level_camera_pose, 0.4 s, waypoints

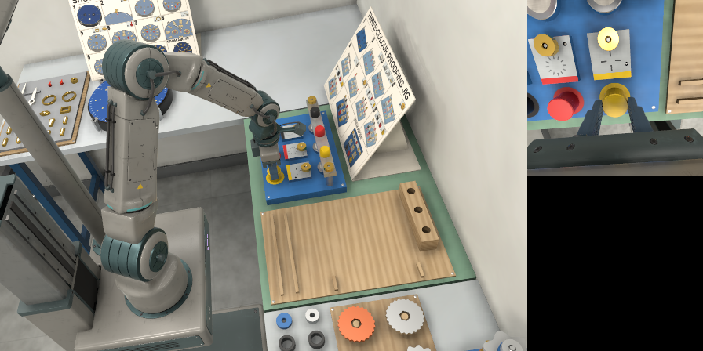R -114 984 867, 0 100 0, 10 0 -100, 37. Base. Camera 1037, -11 75 65, 99 14 0
R471746467500600500510500400037 B500500500

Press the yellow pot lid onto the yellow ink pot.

R471746467500600500510500400052
